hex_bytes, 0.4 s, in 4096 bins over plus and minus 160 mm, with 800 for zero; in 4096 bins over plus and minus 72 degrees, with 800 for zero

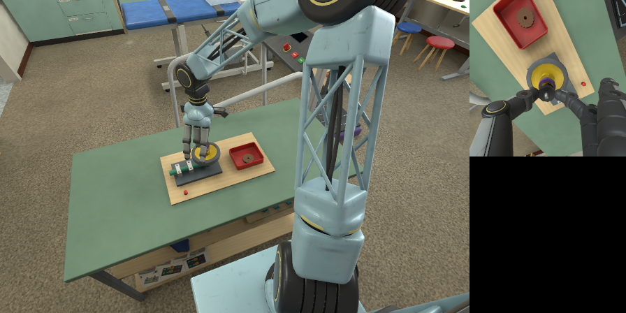R -121 639 626, -1 100 1, -22 0 -97, 26, tips 0 -28 175, 30 105 172, 0 22 177, -30 94 176. Base. Head -20 50. Camera 1629, 0 77 64, 100 0 0

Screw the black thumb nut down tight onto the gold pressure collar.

7FB7F980C7FF801C84ECD800800800800800800800800800800800800800800800800800
